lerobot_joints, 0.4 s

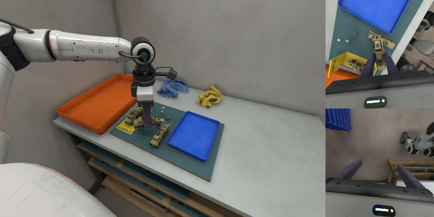R joints 118 15 69 99 -119 -98 -121, 171 -603 244, 0 0 -100, 0 100 0, 128. L joints 119 59 -118 108 -77 83 -7, 434 304 96, 0 1 -100, -78 -62 0, 34. Torso joints 285. Base. Head 33 39. Camera 142 47 466, 65 43 -63, 55 -84 0
{"right_j1.pos": 117.6, "right_j2.pos": 15.0, "right_j3.pos": 68.9, "right_j4.pos": 98.9, "right_j5.pos": -118.6, "right_j6.pos": -97.7, "right_j7.pos": -120.9, "right_grip.pos": 100, "left_j1.pos": 119.3, "left_j2.pos": 58.8, "left_j3.pos": -118.4, "left_j4.pos": 107.7, "left_j5.pos": -76.9, "left_j6.pos": 83.4, "left_j7.pos": -7.2, "left_grip.pos": 27, "t1.pos": 285.1, "forward.pos": 0.0, "left.pos": 0.0, "turn_left.pos": 0.0, "pan.pos": 33.1, "tilt.pos": 38.7}

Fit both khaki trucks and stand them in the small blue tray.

{"right_j1.pos": 117.7, "right_j2.pos": 15.1, "right_j3.pos": 68.8, "right_j4.pos": 98.7, "right_j5.pos": -118.7, "right_j6.pos": -97.8, "right_j7.pos": -120.9, "right_grip.pos": 100, "left_j1.pos": 115.7, "left_j2.pos": 42.0, "left_j3.pos": -116.0, "left_j4.pos": 98.9, "left_j5.pos": -72.4, "left_j6.pos": 79.2, "left_j7.pos": 21.9, "left_grip.pos": 23, "t1.pos": 284.4, "forward.pos": 0.1, "left.pos": 0.0, "turn_left.pos": 0.0, "pan.pos": 33.1, "tilt.pos": 38.7}
